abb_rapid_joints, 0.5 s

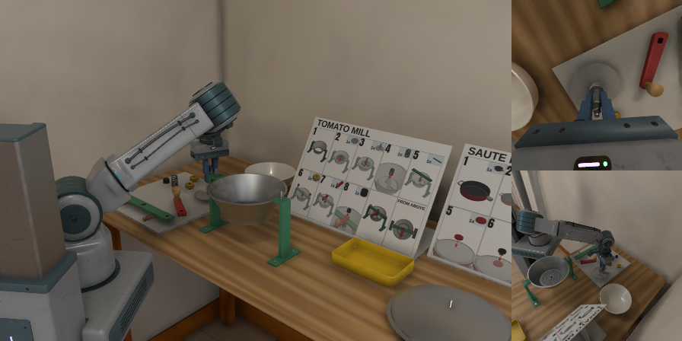R joints -118 -60 -109 92 -58 72 -14, 578 -188 70, -1 0 -100, -56 83 1, 15. Torso joints 430. Camera -849 -505 656, 93 11 -36, 12 -99 0
MoveAbsJ [-118.4,-59.6,-109.4,92.3,-58.3,72.4,-13.6], vmax, fine, tool0;
g_MoveTo 14.5;
Set_torso [430.2];

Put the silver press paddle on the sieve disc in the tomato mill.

MoveAbsJ [-116.4,-55.6,-106.1,91.0,-54.4,76.4,-14.1], vmax, fine, tool0;
g_MoveTo 0.0;
